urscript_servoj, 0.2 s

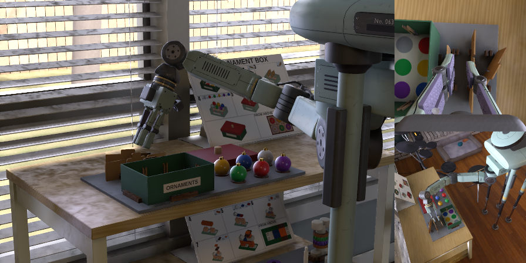R joints 31 88 -69 67 104 -93 -55, 847 130 119, -4 48 -88, 100 7 0, 20. Torso joints 608. Base. Camera -664 948 558, 81 -54 -24, -55 -83 0
servoj([0.5326, 1.5345, -1.2017, 1.1738, 1.8154, -1.6194, -0.9512])
rq_move(212)
set_torso([0.608])
set_base([0.000, 0.000, 0.0000])

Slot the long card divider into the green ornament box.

servoj([0.5130, 1.5225, -1.2033, 1.0882, 1.8000, -1.5963, -0.9865])
set_torso([0.607])
